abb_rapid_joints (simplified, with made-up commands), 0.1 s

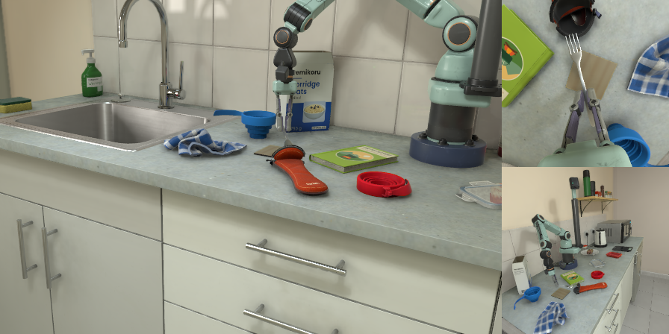R joints 20 54 45 101 30 33 62, 381 86 975, -6 16 -99, 93 38 0, 6. Camera 141 1307 1254, 24 -92 -30, -96 -26 3
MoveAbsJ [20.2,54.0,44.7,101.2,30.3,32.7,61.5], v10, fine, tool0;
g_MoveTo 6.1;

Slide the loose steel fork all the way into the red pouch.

MoveAbsJ [20.2,55.3,43.7,100.7,30.1,31.6,61.1], v100, fine, tool0;
g_MoveTo 3.7;
